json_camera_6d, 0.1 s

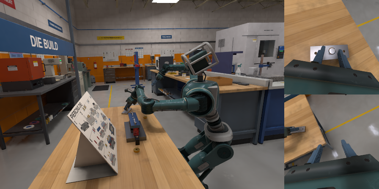R 107 -101 1540, -60 76 24, 9 -24 97, 62. L -129 112 1328, -51 73 46, 46 -22 86, 42. Base. Camera 445, -4 -97 -23
{"right": {"position": [0.107, -0.101, 1.540], "rotation": [-0.792, -0.605, -0.079, 0.087, -0.240, 0.967], "gripper": 0.062}, "left": {"position": [-0.129, 0.112, 1.328], "rotation": [-0.727, -0.650, 0.221, 0.459, -0.221, 0.860], "gripper": 0.042}, "base": [0.000, 0.000, 0.000]}

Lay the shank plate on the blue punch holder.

{"right": {"position": [0.107, -0.100, 1.540], "rotation": [-0.793, -0.604, -0.079, 0.087, -0.240, 0.967], "gripper": 0.062}, "left": {"position": [-0.130, 0.113, 1.328], "rotation": [-0.728, -0.649, 0.222, 0.460, -0.221, 0.860], "gripper": 0.042}, "base": [0.000, 0.000, 0.000]}
